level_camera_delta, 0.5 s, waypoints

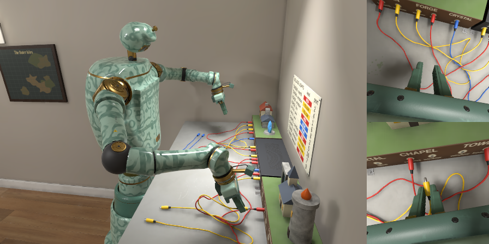R 167 569 662, 42 91 -3, -10 1 -100, 11. L 225 473 1367, 33 94 -7, -21 0 -98, 21. Base. Camera 641, -2 36 93, 100 5 0

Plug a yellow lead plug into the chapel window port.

R534528478499513500489 L500500500 B500500500
